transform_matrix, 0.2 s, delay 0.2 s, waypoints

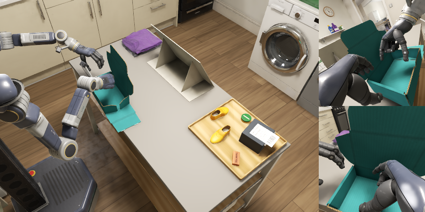R 507 12 106, 6 58 -81, 100 -10 0, 58, tips 15 -2 124, 15 96 125, 6 44 74, -10 40 66, -21 39 60. L 515 134 123, 10 -47 -88, -61 67 -42, 61, tips 15 -8 124, 21 -85 126, 4 -85 126, -12 -86 122, -28 -89 109. Base. Camera 142 -994 1111, 38 53 -76, 81 -59 0
right matrix: 0.079 0.995 0.057 0.507 0.807 -0.098 0.582 0.012 0.585 0.000 -0.811 0.106; gripper: 0.058; thumb: 0.015 -0.002 0.124; index: 0.015 0.096 0.125; middle: 0.006 0.044 0.074; ring: -0.010 0.040 0.066; little: -0.021 0.039 0.060
left matrix: -0.785 -0.611 0.099 0.515 -0.579 0.668 -0.468 0.134 0.220 -0.424 -0.878 0.123; gripper: 0.061; thumb: 0.015 -0.008 0.124; index: 0.021 -0.085 0.126; middle: 0.004 -0.085 0.126; ring: -0.012 -0.086 0.122; little: -0.028 -0.089 0.109
base: 0.000 0.000 0.000

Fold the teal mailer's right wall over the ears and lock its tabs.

right matrix: 0.079 0.995 0.054 0.503 0.806 -0.096 0.584 -0.023 0.587 -0.003 -0.810 0.109; index: 0.016 0.097 0.126; ring: -0.010 0.040 0.065; little: -0.021 0.039 0.059
left matrix: -0.563 -0.821 0.095 0.515 -0.786 0.496 -0.370 0.128 0.256 -0.283 -0.924 0.124; gripper: 0.062; thumb: 0.015 -0.009 0.124; index: 0.021 -0.086 0.126; ring: -0.012 -0.085 0.122; little: -0.027 -0.088 0.109
base: 0.000 0.000 0.001
